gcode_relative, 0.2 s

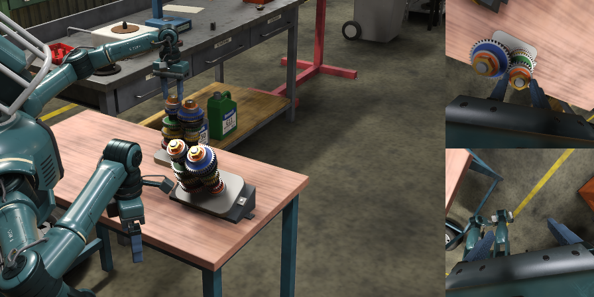R 279 -348 224, -1 0 -100, 0 -100 0, 110. L 559 380 236, 0 0 -100, -74 67 0, 43. Base. Camera 150 -1395 985, 27 84 -46, 95 -32 -2

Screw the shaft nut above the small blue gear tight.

T2 G91 G1 X0.0 Y0.0 Z0.0 A0.2 B0.2 C23.3 S43.2
